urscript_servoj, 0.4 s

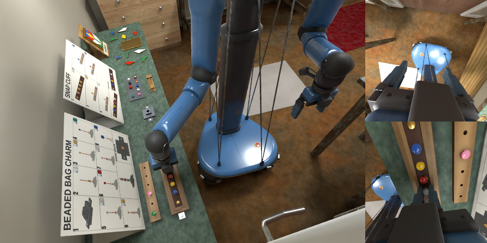R joints 44 -1 95 0 -94 -48, 329 -456 33, 0 0 -100, 7 -100 0, 16. L joints -25 -17 130 0 -113 25, 292 117 143, 0 0 -100, 0 -100 0, 94. Torso joints 771. Base. Camera 668 -386 817, -57 4 -82, 22 97 -11
servoj([0.7658, -0.0234, 1.6603, -0.0038, -1.6360, -0.8335]) # right
rq_move(211) # right
servoj([-0.4401, -0.3008, 2.2682, -0.0001, -1.9675, 0.4401]) # left
rq_move(0) # left
set_torso([0.771])
set_base([0.000, 0.000, 0.0000])

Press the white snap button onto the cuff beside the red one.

servoj([0.7663, -0.0213, 1.6386, -0.0030, -1.6194, -0.8339]) # right
rq_move(232) # right
servoj([-0.4433, -0.2957, 2.2664, -0.0008, -1.9724, 0.4430]) # left
set_base([0.000, 0.000, 0.0002])
